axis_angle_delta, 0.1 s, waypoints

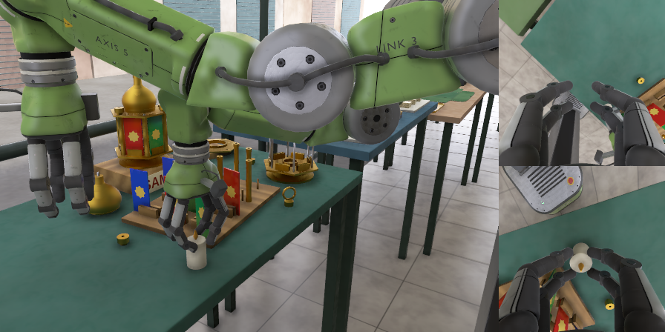R 435 40 54, 0 0 -100, 50 87 0, 19, tips 18 -20 144, 18 16 144, -18 16 144, -18 -17 144. L 508 234 202, 0 -1 -100, 54 -84 1, 28, tips 18 22 147, 18 -22 146, -18 -22 146, -18 22 146. Base. Camera 125 612 422, 32 -88 -34, -94 -34 0

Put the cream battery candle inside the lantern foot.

right position: -0.2 -0.1 -0.6; rotation: -0.38 0.67 0.64 0.1; gripper: 3.4; thumb: 0.0 -0.4 0.1; index: 0.0 1.0 0.2; middle: 0.0 0.9 0.2; ring: 0.0 -0.8 0.2
left rotation: 0.04 0.01 -1.00 0.8; gripper: 2.8; thumb: 0.0 0.0 0.0; index: 0.0 0.0 0.0; middle: 0.0 0.0 0.0; ring: 0.0 0.0 0.0
